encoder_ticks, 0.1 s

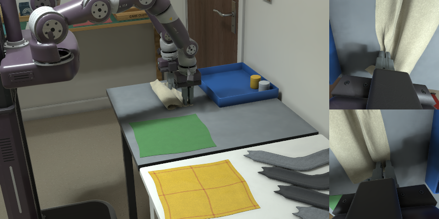R joints -11 77 -6 77 5 32 -83, 538 -84 14, -1 4 -100, 100 0 -1, 10. L joints -12 69 5 78 4 26 -82, 522 87 14, 1 -4 -100, -100 0 -1, 2. Torso joints 772. Base. Camera 70 -1647 766, 21 88 -43, 97 -25 -5
1919,2921,1985,2926,2102,2407,1105,10,1915,2832,2109,2938,2094,2346,1117,2,772,0,0,2048

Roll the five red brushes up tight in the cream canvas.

1918,2918,1990,2936,2103,2396,1105,7,1915,2832,2109,2938,2094,2346,1117,0,772,0,0,2048
